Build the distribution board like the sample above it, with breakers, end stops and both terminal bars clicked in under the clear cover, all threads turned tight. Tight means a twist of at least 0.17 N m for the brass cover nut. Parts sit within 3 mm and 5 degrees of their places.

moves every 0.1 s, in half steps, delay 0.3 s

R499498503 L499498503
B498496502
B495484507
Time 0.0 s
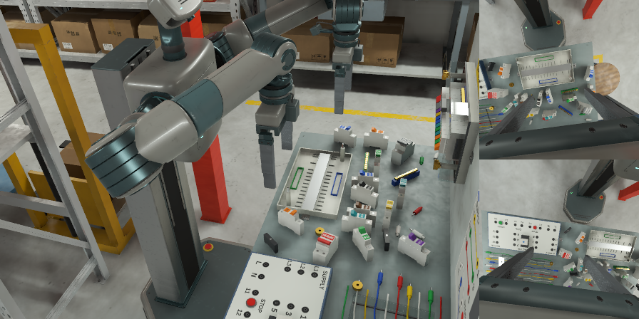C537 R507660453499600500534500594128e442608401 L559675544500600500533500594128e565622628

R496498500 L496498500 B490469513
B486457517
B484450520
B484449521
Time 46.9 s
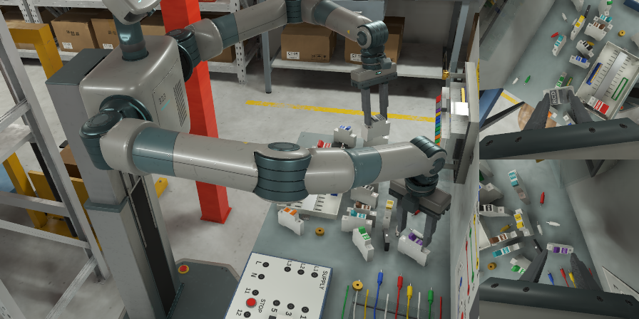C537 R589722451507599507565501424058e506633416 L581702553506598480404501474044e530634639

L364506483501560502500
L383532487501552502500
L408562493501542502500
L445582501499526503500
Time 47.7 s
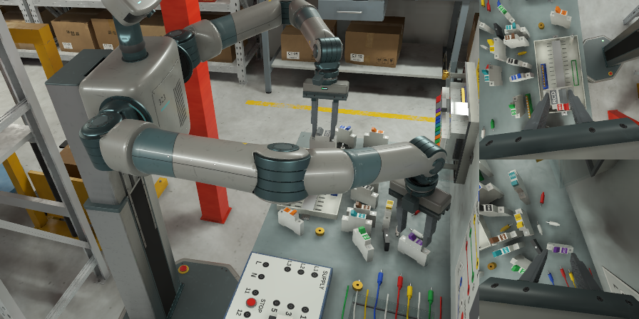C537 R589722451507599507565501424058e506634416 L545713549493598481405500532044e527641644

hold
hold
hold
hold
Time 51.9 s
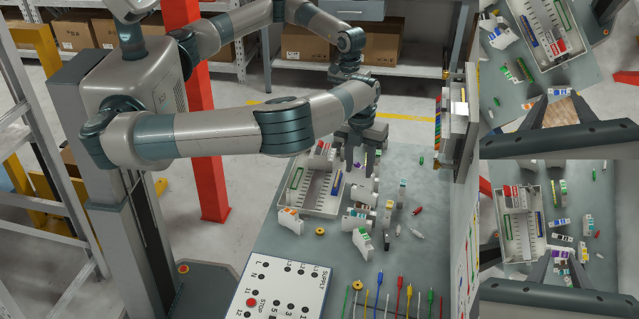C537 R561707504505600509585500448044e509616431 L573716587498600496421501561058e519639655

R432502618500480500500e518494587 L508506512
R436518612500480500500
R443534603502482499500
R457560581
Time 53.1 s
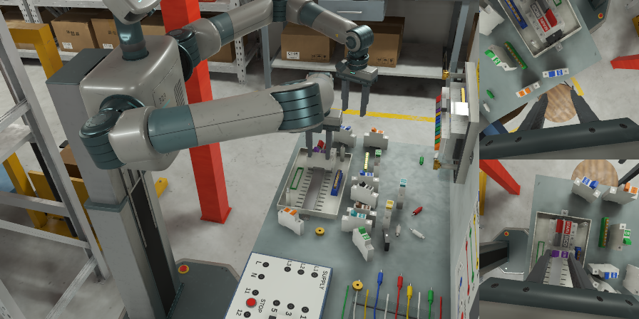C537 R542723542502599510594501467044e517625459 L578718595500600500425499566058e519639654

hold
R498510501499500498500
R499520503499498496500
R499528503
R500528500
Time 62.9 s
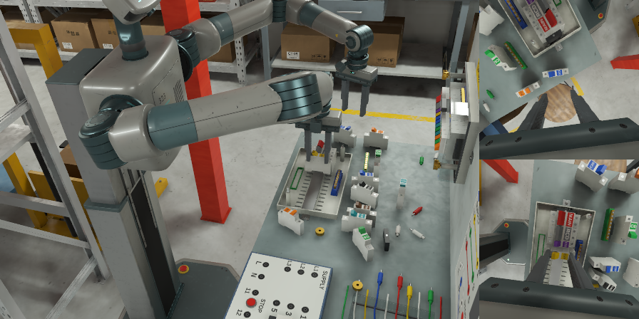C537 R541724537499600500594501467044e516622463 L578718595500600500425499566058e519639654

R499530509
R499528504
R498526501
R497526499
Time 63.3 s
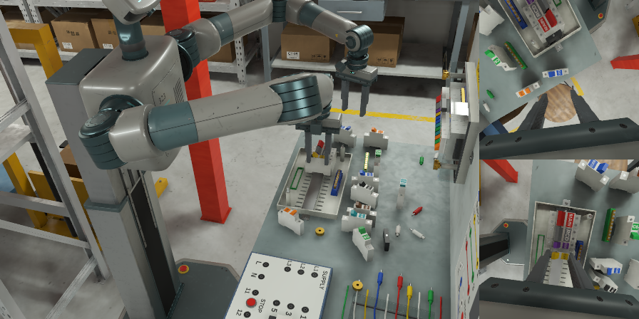C537 R541727538500600500594500467044e517624464 L578718595500600500425499566058e519639654

R497526499
R496528499
R497530499
R497528499
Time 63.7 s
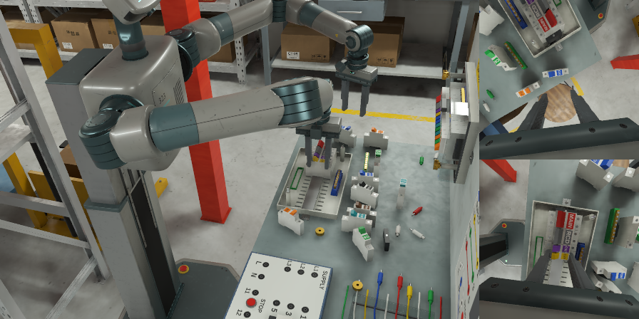C537 R541730539500600500594500467044e517626465 L578718594500600500425500566058e519639654

R497518499
R496508499
R496502499
R496496499
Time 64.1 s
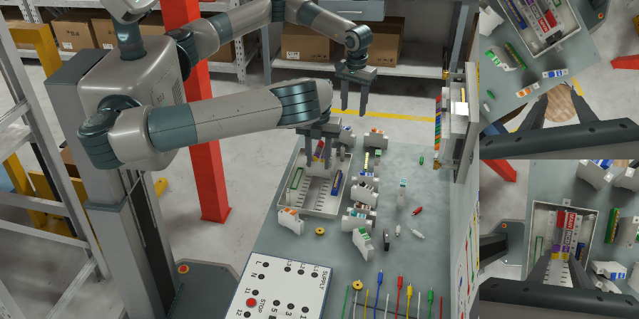C537 R541730539500600500594500467044e517626465 L578718595500600500425500566058e519639654

hold
hold
hold
hold
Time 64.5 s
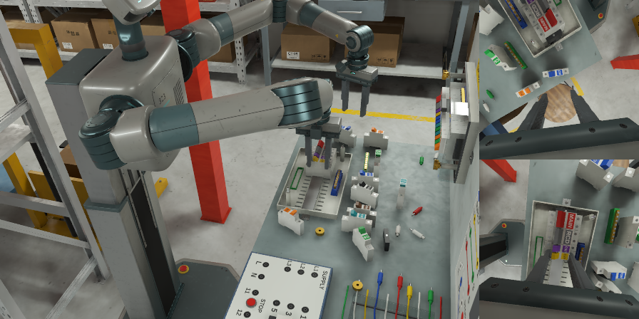C537 R541730539500600500594500467044e517626465 L579718595499600500425499566058e519639654

hold
L486498486
L475498473
L464498458
L457500452
L463512456
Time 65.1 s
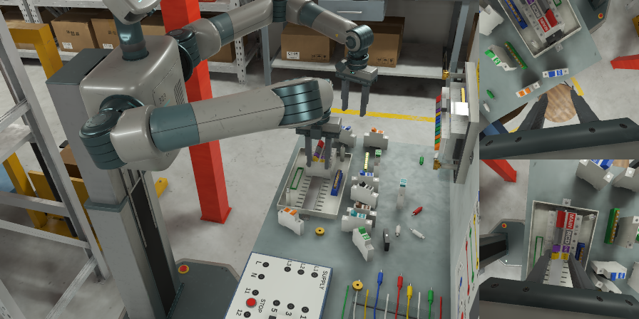C537 R541730539500600500594500467044e517626465 L578718594500600500425499566058e519639654

L471528468
L483544483
L491550493
L495550498
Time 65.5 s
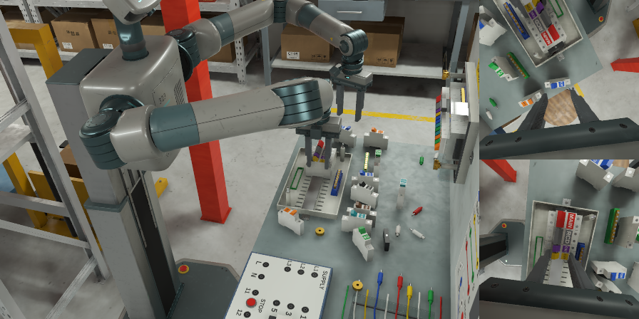C537 R541730539500600500594500467044e517626465 L572719586500600501425500566058e520640653

L497544499
L497528499
hold
hold
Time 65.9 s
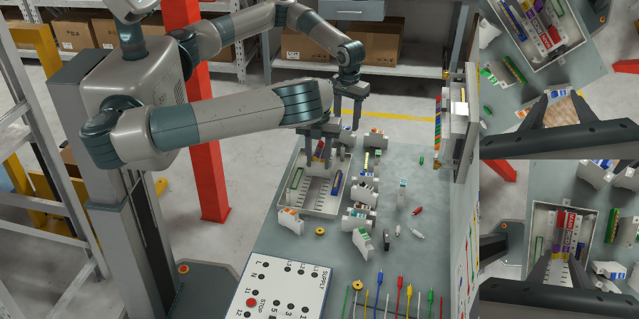C537 R541730539500600500594500467044e517626465 L571728585499600500425499566058e521644652

hold
L497498499500500500473
hold
hold
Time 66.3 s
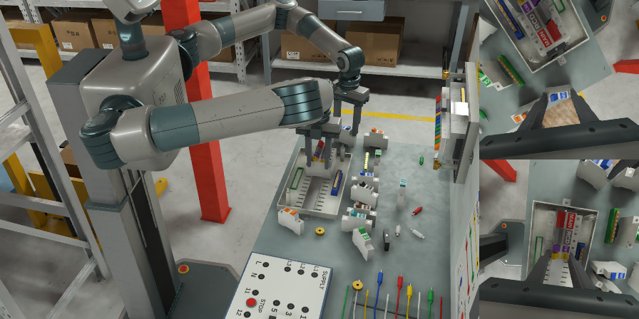C537 R541730539500600500594500467044e517626465 L571731585500600500425499566058e521645652

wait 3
R496496499500500500514 L497478499
L497452499
R497496499e501504502 L497414497499498498500e497464503
R497494499e499498504 L494388494500492500500e497452503
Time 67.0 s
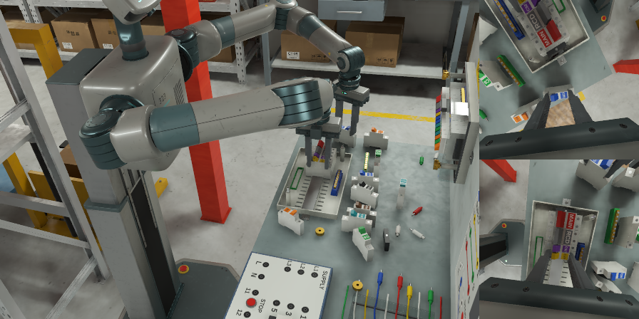C537 R541730539500600500594500467044e517626465 L571731585499600500425499566044e521645652

R499480496 L486376479500468500500e502450495
R498462494 L477384466500442500500e508450487
R501444474 L471414453500416500500
R505438447 L463450445500400500500
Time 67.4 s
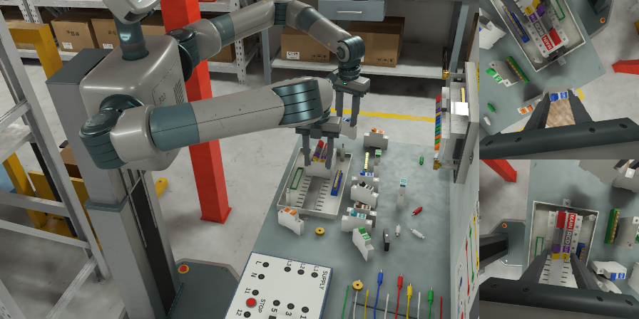C537 R541729539500600500594500467058e517625465 L570717585500600500423500563044e520638653

R510452414 L462476441500390500500
R513474389 L461490438500388500500
R515490376 L461496439500386500500
R516496371500502500500 L461498438500386500500e525488463
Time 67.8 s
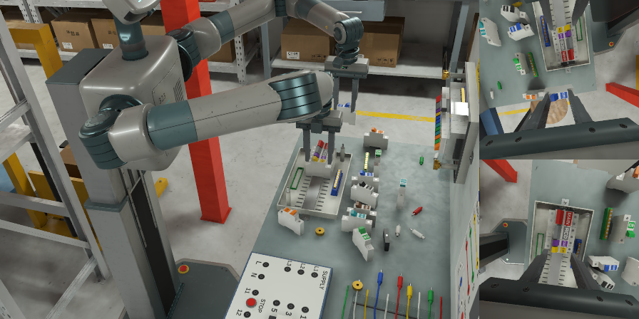C537 R542721534500600500595500467058e515618457 L566704577500600500402500520044e523632649

R516496371e474494399 L459498440500386500500
R514496372 L459496440500386500500
R513496370 L459496440500386500500
R515496369 L461498439498386501500
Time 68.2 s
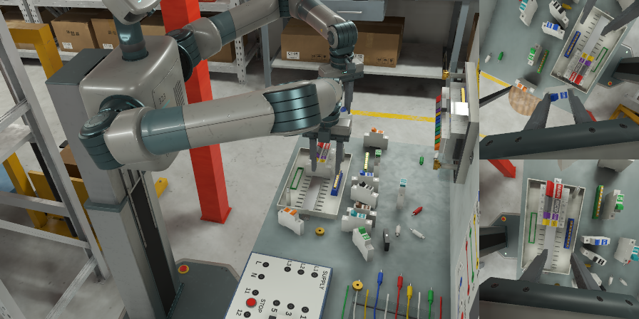C537 R545719513500600500594500467058e512617439 L560703567500600500411500455044e527631644

R515496369501502502500 L461498439498386501500
R516496371 L461498439500386500500e527490450
R514498374 L459498440500386500500e526486448
R513498381 L459496440500386500500e525484446
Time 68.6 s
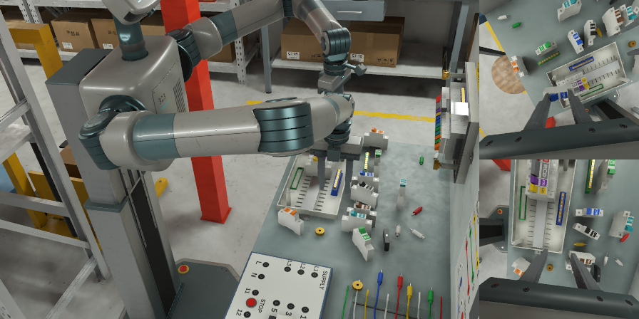C537 R548719492500600500594500466058e506617422 L553703557500600500457500410044e531629637

R511496400 L459496440500386500500e524486449
R507496425 L459498440500386500500e525488444
R503498456 L461498439500386500500e525486438
R501498478 L463502443500386500500
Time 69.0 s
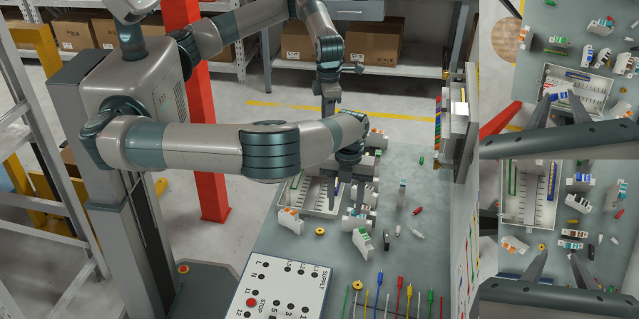C537 R551718471499600501594501466058e499618409 L547703547500600500522500403044e535627629

L465524451500396500500
R497498499 L471552460500410500500
L481580477500440500500
L491592493500468500500
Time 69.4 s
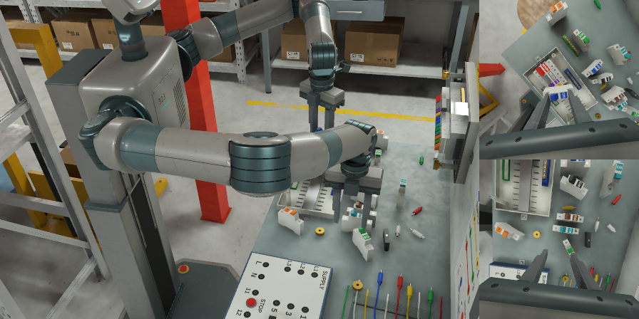C537 R552718463499600501594501466058e497619405 L541704537500600500578500437044e539625620

L497584503
L498564505e504538501
L498536505
hold
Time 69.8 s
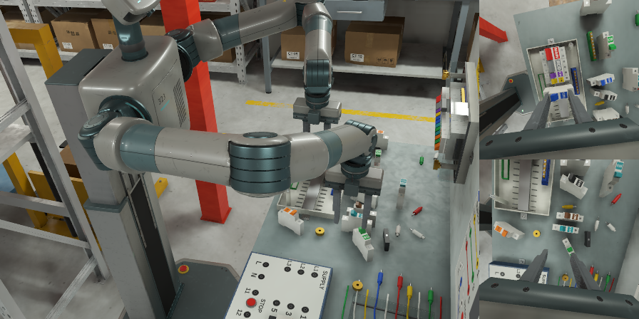C537 R552718463499600501594501466058e497618405 L539717533500600501594501466044e541633616

L498504501
hold
hold
L497498499500498500500
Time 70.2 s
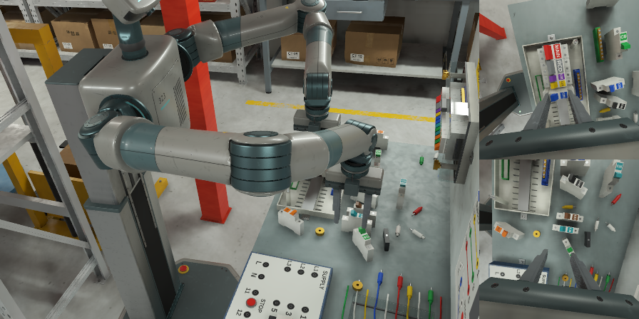C537 R552718463499600501594501466058e497618406 L539723534500600500594500467044e541635616

hold
hold
hold
L498496501
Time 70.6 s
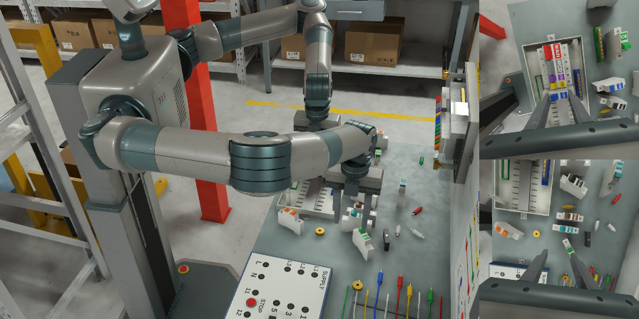C537 R552718463499600501594501466058e497618406 L539724534500600500594500467044e541636616

hold
R498498501
R499498503 L499496503
hold
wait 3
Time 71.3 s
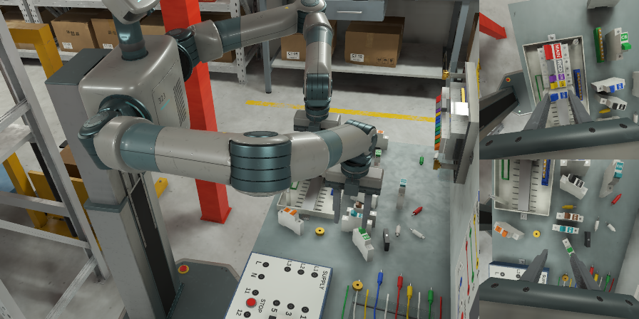C537 R552718463499600501594501466058e497618406 L539724534500600500595500467044e541635616

L499510503
L499522504
L500530506
L499530504499500498500
L498530501
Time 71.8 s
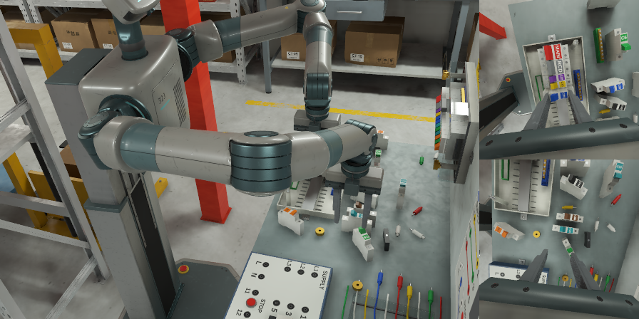C537 R552718463499600501594501466058e497618406 L539724534500600500595500467044e541637616

L498528501
L498526501
L496530501
hold
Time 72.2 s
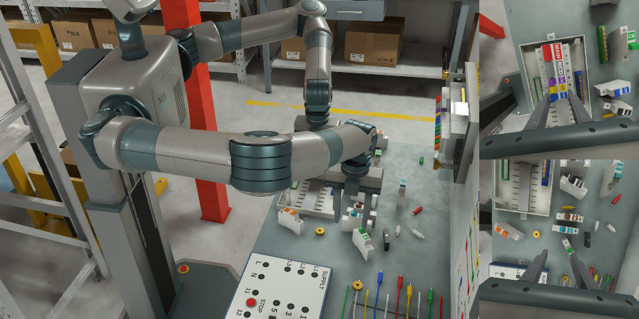C537 R552718463499600501594501466058e497618406 L539730535500600500595500467044e541640616

hold
L496520501
R500500500 L496508501
L496502501
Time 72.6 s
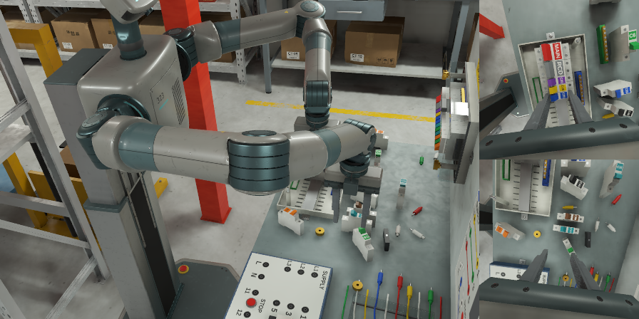C537 R551718463500600501594501466058e497619406 L539730534500600500595500467044e541640616

Re501502502 L496498501e501494497
L496496501
hold
hold
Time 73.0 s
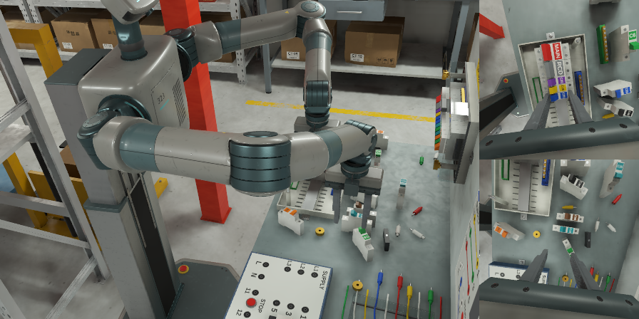C537 R552719463499600501594501466058e497619406 L539730534500600500595500467044e541640616

hold
L496496501500500500514
hold
hold
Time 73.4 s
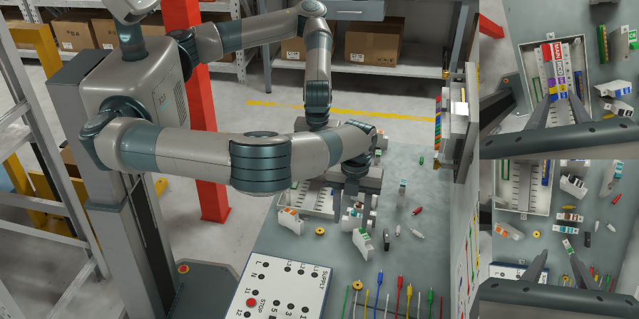C537 R552718463499600501594501466058e497618406 L539730534500600500595500467044e541639616

hold
L499496498
L499480498
L501460497
L516434492500498500500
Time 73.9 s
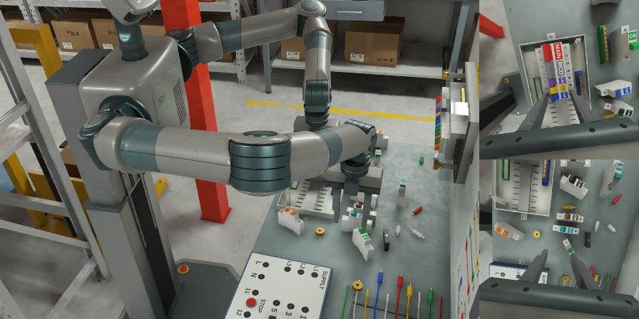C537 R552718463499600501594501466058e497618406 L539729535500600500595500467058e541639616

L538420482500496500500
L571432466500492500500
L594458454501490502500e513480448
L610484446501488502500e518494432
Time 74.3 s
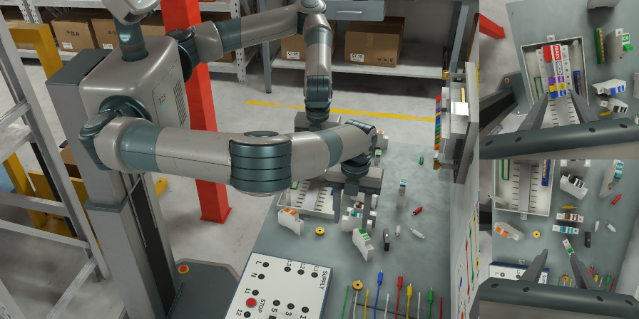C537 R552718463499600501594501466058e497618406 L541722534500600500595500468058e541634616

L616496446500488500500
L611506449499488498500
L596516455499490498500
L566528470499492498500
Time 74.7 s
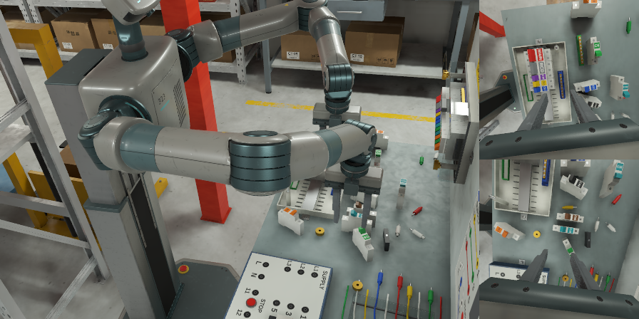C537 R552718463499600501594501466058e497618406 L557715526499600500596501473058e543631607

L534534483
L513528495
hold
L500504500
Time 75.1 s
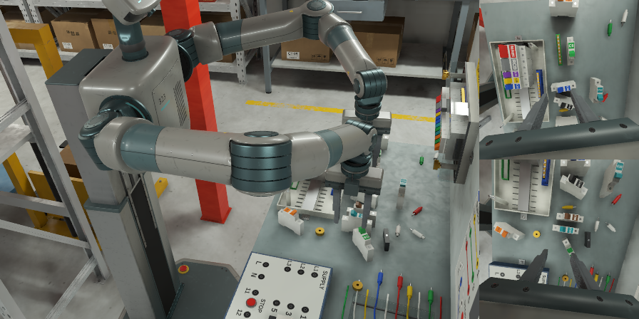C537 R552718463499600501594501466058e497618406 L572719519498600500598502479058e545635598

hold
hold
hold
hold
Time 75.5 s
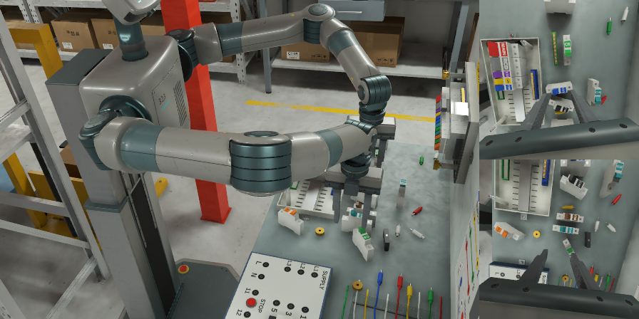C537 R552718463499600501594501466058e497618406 L573721519499600500598501479058e546636598

hold
L496498501
L496500501
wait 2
L498516501
L498534501
L499548503
